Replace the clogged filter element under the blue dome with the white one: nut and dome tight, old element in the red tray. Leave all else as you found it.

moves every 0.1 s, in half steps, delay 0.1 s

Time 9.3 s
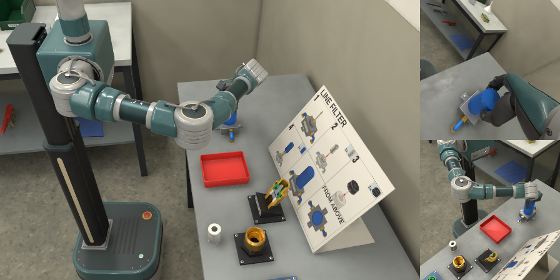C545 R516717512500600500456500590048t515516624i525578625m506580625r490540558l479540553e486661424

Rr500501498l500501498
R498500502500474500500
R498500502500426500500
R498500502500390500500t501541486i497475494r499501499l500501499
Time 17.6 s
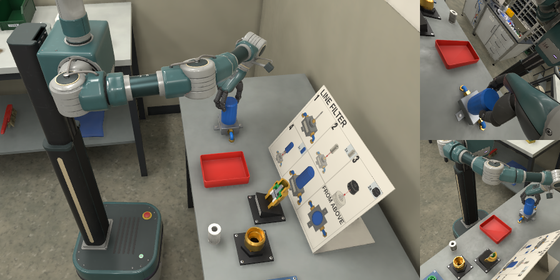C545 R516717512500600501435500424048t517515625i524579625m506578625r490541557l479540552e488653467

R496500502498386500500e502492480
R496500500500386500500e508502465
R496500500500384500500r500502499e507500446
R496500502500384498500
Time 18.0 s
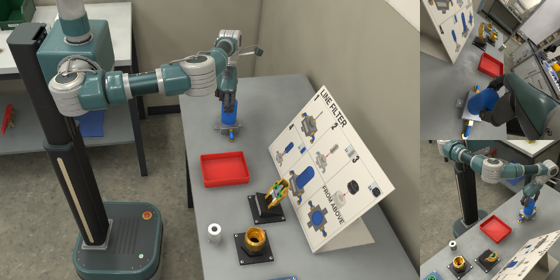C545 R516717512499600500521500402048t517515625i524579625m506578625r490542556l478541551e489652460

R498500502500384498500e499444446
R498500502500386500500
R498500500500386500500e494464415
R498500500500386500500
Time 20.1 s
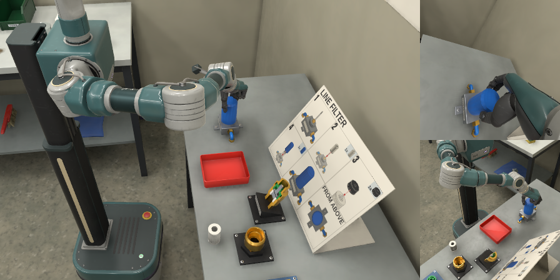C545 R516716512500600500549500587053t515513624i524581625m506580626r490543556l478541551e481640417

R498500502500528500500t500499500i500502500m500502500
R496500504498552500500t500493500i500506500m500506500r500499502l500499501e508526505
R496500504498574500500t500494500r500500504l501497503e513540511
R498500502500590500500t500497500i500502500m500502500r500499503l501498505
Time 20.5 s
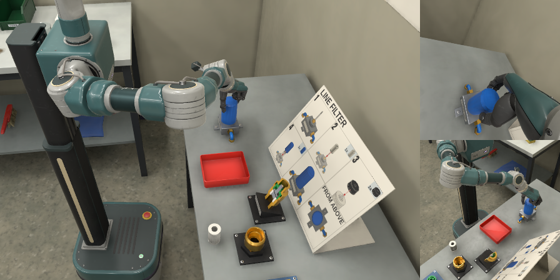C545 R515716512500600500571501571062t515508625i524585625m506585626r490542557l478541552e482643418

R500500502500604500500t500501500i500498500r500498506l500499503
R498500504498616500500i500498500r500498505l500500502
R498500504498622498500r500499505l500500502
R496498504498622498500t500501500r500500502
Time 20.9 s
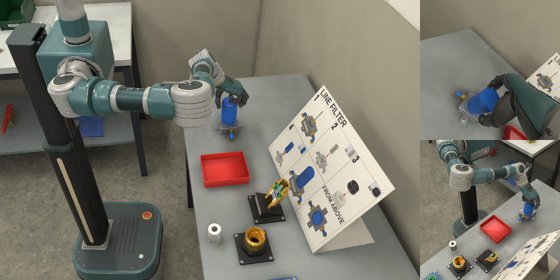C545 R516716512499600501600501502062t515508624i524585625m506585626r490540564l478539556e487646434

R496500502498622500500r500500502l501500502
R496500502498622502500r500500501e508516605
R496500502498622502500l500500502e501512593
R496500502498622502500
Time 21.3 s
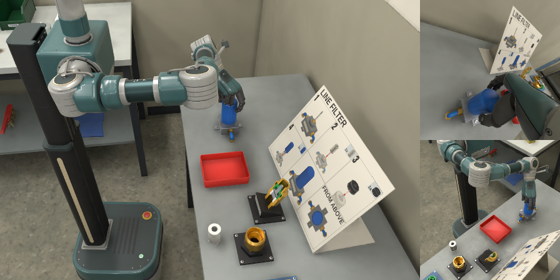C545 R516716512500600501566501425062t515508624i524585625m506585626r490540566l479539558e489649454

R496502502498620502500
R496500500498620502500e494518562
R496500500500620500500e493496552
R498498500500620498500e494496536
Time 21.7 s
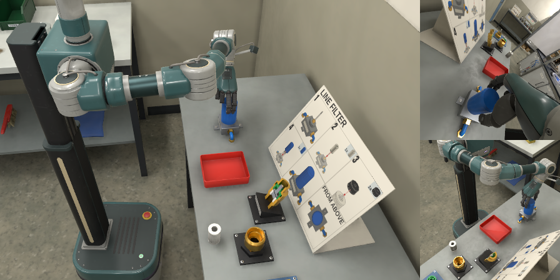C545 R516716512500600500475500403062t515508624i524585625m506585626r490540566l478539559e488652466

R498498500500620500500
R498498498500620500500
R498502498500620500500
R498500498502622500500
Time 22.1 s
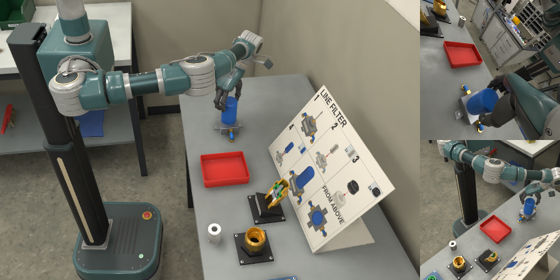C545 R516716513500600500415500447062t515508624i524585625m506585626r490540566l478539559e489656464

R498500498502622500500e510510415
R498500498500620500500
R498500498500620500500
R498498500502606498500
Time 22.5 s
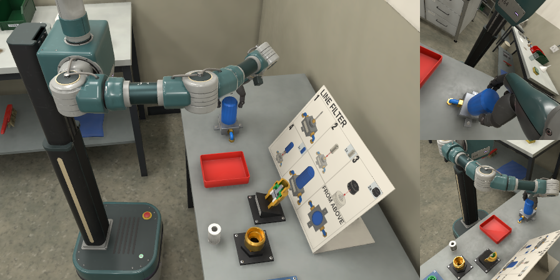C545 R516717512500600499409500541062t515508624i524585625m506585626r490540566l478539559e490658445

R498498500502564498500
R496498502
hold
hold
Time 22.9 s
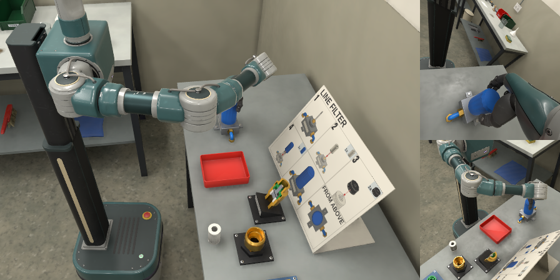C545 R516716512500600500424500565062t515508624i524585625m506585626r490540566l478539559e489657436

hold
hold
R496500502
R496500502500500500500
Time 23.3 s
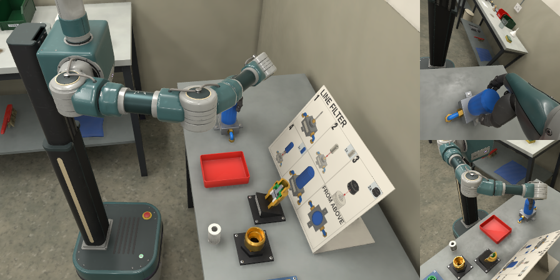C545 R516716512500600500424500565062t515508624i524585625m506585626r490540566l478539559e489657435

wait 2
Rt500501500i500499500m500499500
Rt500506500i500493500m500493500
Rt500512500i500488500m500488500
Rt500511500i500488500m501488500
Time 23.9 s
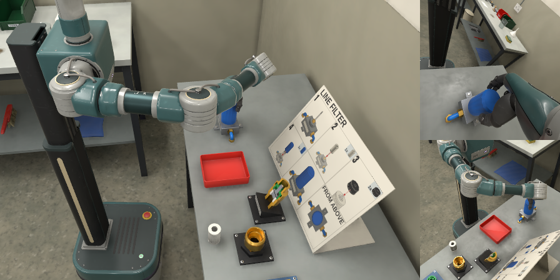C545 R516716512500600500424500565052t515513625i524579626m506580626r490540566l478539559e489657435

Rt500502500i500500499m500499499
Rt501519497i499493499m500492497r500500498l501501498
Rt503536491i498485497m499484494r500500497
Rt504542487i498480496m500479493r500500497l501501497
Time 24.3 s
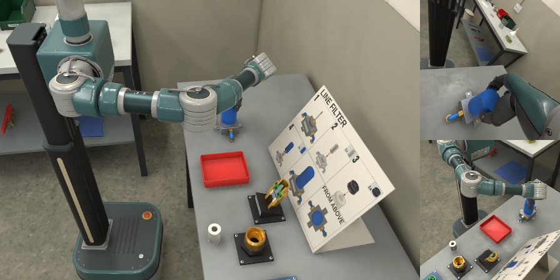C545 R516717512500600500424500565049t515515624i524578625m506579625r490540564l479540558e489657435

Rr500500497
R496498504500468500500t504542486i498477495m500476493r500500497l500500498
R496498504500424500500r500500497l500500498
R496498504500394500500r500500497l500500498
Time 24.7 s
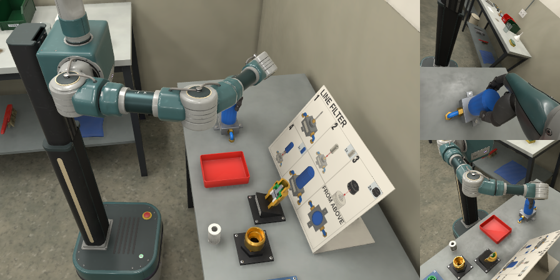C545 R516717512500600500411500545048t515515625i524577625m507579626r490540561l479540555e490658442

R496498504500386500500
R494498503498384500500t503543485r500501497l500501498
R494498503498384500500
R494498503498384500500
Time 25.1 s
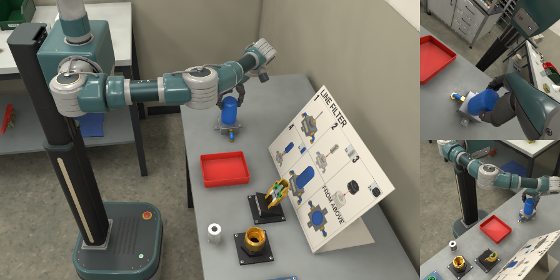C545 R516716512500600501406500465048t517514625i525576625m507577626r490541558l478541553e489657462

R494498503500386500500t501544485i497479495m499479493r499501499l500501498
R494498503500386500500
R494498501498384500500e498478502
R494498503498384500500t499544485r500501499e502490484
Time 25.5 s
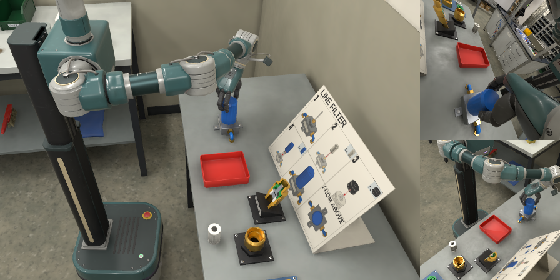C545 R516716512500600501461501408048t518514625i524577625m506577626r490542557l478542551e488652466

R494498503500384500500e506498464
R494498501500384500500e507496452
R494498503500384500500e503468450
R494498503500384500500e498444443
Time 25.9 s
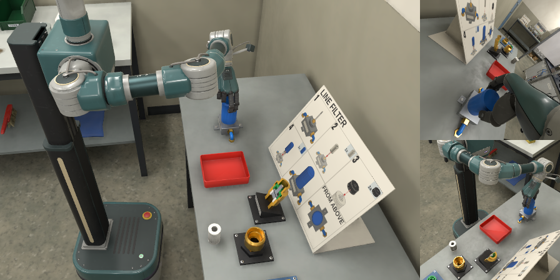C545 R516716512500600500540500408048t518515625i524577625m506578626r490542556l478542551e489649458

R492498501500384500500
R492498501500384500500e496476415
R494498499500384500500e493490405
R494498499500384500500
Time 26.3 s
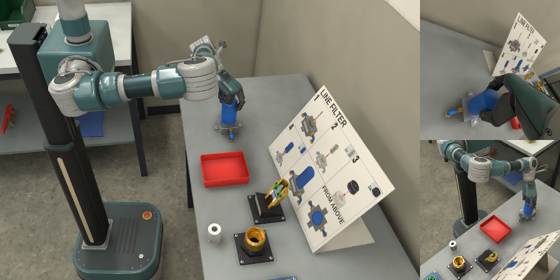C545 R516716513500600500594500467048t516515624i524577625m506579626r490542556l478542551e488642442

R494498499500384500500
R496498500500386500500
R496498498502388500500
R498498498502400500500
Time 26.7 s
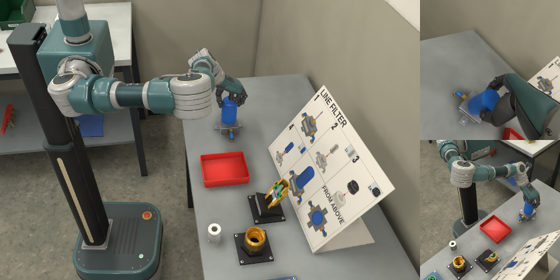C545 R515716513500600499589500546048t516515624i524578625m506579626r490542556l478542551e484641423

R498498498502418500500
R498498500500428500500t500542486r500501500
R500498500500440500500
R500498500502464500500e497498494
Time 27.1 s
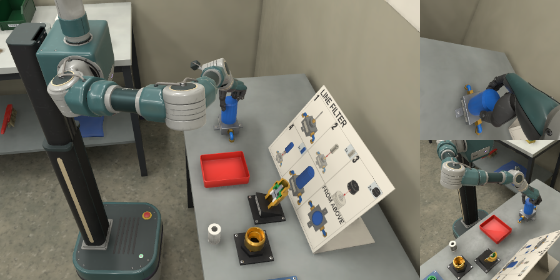C545 R515716513500600499554501584048t515515624i524577625m506579626r490543556l478542551e481640417

hold
hold
Rt501539488i498480495m500479493
R500496500t500518497i499491499m500490498
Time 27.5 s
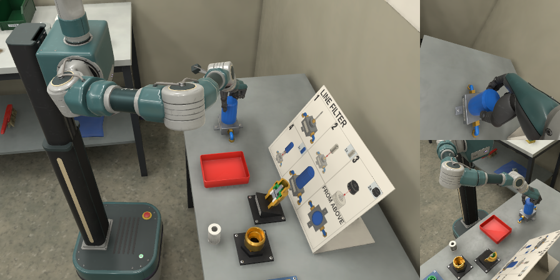C545 R515716513500600500549500587048t515515624i524577625m506579626r490543556l478542551e481640417

Rt500499500i500501500m499500500
R500496500500502500500m499501500
R500496500500514500500t500499500i500502500m500501500
R498498500500530500500t500499500i499502500m500502500
